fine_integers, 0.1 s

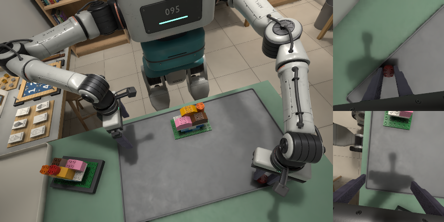R 379 -272 882, 0 0 -100, 100 0 0, 128. L 654 155 808, 5 -3 -100, -56 -83 -1, 30. Base. Camera 718 -96 1470, -54 -1 -84, 21 97 -15
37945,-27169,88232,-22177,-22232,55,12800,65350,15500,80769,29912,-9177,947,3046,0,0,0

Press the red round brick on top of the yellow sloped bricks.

37936,-27169,88254,-22189,-22242,61,12800,65351,15490,80760,29914,-9174,955,2073,-11,1,-1
